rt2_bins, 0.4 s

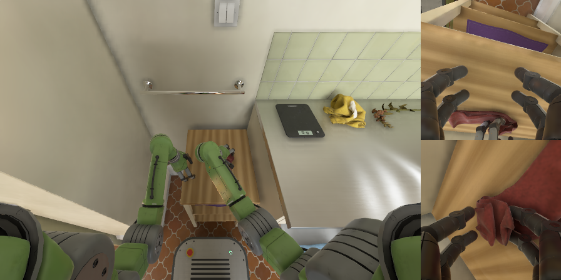R 544 -86 115, 41 -39 -83, -59 57 -56, 39, tips 19 -28 147, 18 27 147, -18 28 147, -18 -27 147. L 464 108 124, 7 -30 -95, 97 24 0, 60, tips 18 38 147, 18 -38 146, -18 -38 147, -18 38 147. Base. Head 0 53. Camera 107 1 844, 60 0 -80, 0 -100 0

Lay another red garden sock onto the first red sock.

0 123 132 130 156 157 130 176 128 128 128 128 128 128 128 128 128 128 128 128 128 128 128 128 128 128 134 128 128 128 128 128 128 128 128 128 128 128 128 128 128 128 128 128
